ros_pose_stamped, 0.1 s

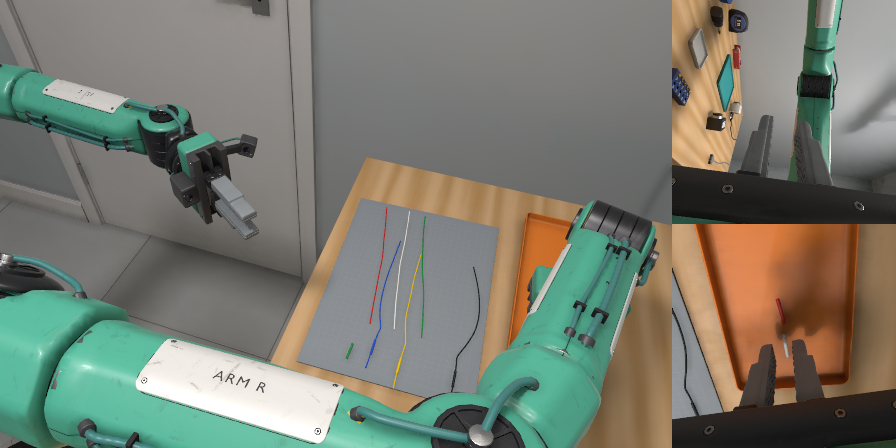R 422 -770 840, 0 0 -100, 8 -100 0, 16. L 342 -358 1014, -55 -83 0, 0 0 100, 20. Camera -70 -609 1506, 65 21 -73, 32 -95 1
right_pose: {position: {x: 0.4216, y: -0.7703, z: 0.8399}, orientation: {x: -0.999, y: -0.041, z: 0.000, w: 0.001}}
right_gripper: {position: 0.0162}
left_pose: {position: {x: 0.3420, y: -0.3583, z: 1.0136}, orientation: {x: 0.678, y: -0.202, z: -0.205, w: 0.676}}
left_gripper: {position: 0.0203}

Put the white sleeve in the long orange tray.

right_pose: {position: {x: 0.4190, y: -0.7651, z: 0.8814}, orientation: {x: -0.999, y: -0.041, z: 0.000, w: 0.001}}
right_gripper: {position: 0.0285}
left_pose: {position: {x: 0.3421, y: -0.3582, z: 1.0136}, orientation: {x: 0.678, y: -0.202, z: -0.206, w: 0.676}}
